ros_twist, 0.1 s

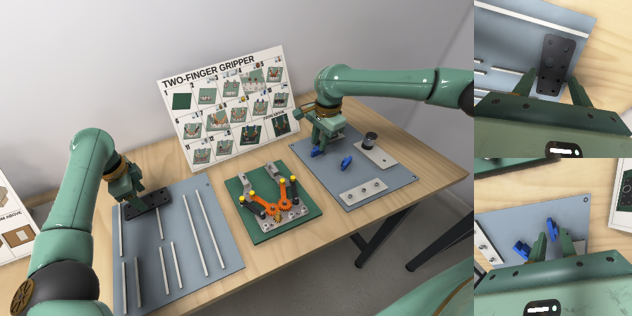R 566 -218 48, 1 1 -100, 100 5 1, 27. L 624 336 43, 0 -11 -99, 100 0 0, 64. Base. Camera 161 178 556, 67 -20 -72, -39 -92 -10

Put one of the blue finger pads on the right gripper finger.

right_twist: {linear: {x: 0.003, y: 0.000, z: -0.024}, angular: {x: -0.03, y: -0.03, z: -0.04}}
right_gripper: {position: 0.027}
left_twist: {linear: {x: 0.000, y: 0.000, z: 0.000}, angular: {x: 0.00, y: 0.00, z: 0.00}}
left_gripper: {position: 0.064}
cmd_vel: {linear: {x: 0.000, y: 0.000}, angular: {z: 0.00}}
